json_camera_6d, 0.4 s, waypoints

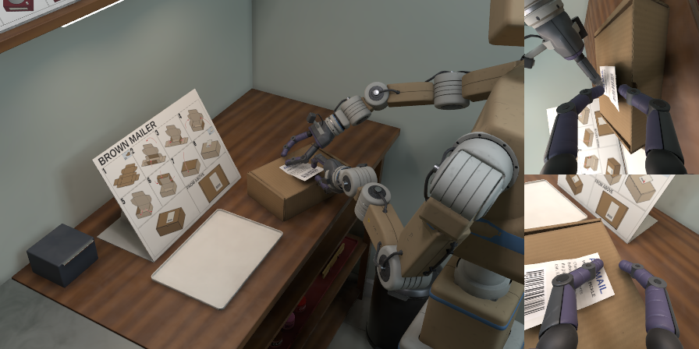R 74 -51 1722, -81 55 19, -26 -63 73, 23, tips 0 -21 146, 0 19 146. L 151 -7 1632, -34 -10 93, 30 93 21, 20, tips 0 19 146, 0 -18 146. Base. Camera 1058, 0 -81 -58
{"right": {"position": [0.074, -0.051, 1.722], "rotation": [-0.522, -0.542, -0.658, -0.260, -0.634, 0.728], "gripper": 0.023, "thumb": [0.000, -0.021, 0.146], "index": [0.000, 0.019, 0.146]}, "left": {"position": [0.151, -0.007, 1.632], "rotation": [0.890, -0.354, 0.288, 0.302, 0.930, 0.209], "gripper": 0.020, "thumb": [0.000, 0.019, 0.146], "index": [0.000, -0.018, 0.146]}, "base": [0.000, 0.000, 0.000]}

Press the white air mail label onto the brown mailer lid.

{"right": {"position": [0.076, -0.044, 1.729], "rotation": [-0.536, -0.527, -0.659, -0.256, -0.642, 0.722], "gripper": 0.023, "thumb": [0.000, -0.021, 0.147], "index": [0.000, 0.019, 0.147]}, "left": {"position": [0.149, -0.005, 1.632], "rotation": [0.890, -0.354, 0.288, 0.302, 0.930, 0.208], "gripper": 0.021, "thumb": [0.000, 0.019, 0.146], "index": [0.000, -0.019, 0.146]}, "base": [0.000, 0.000, 0.000]}
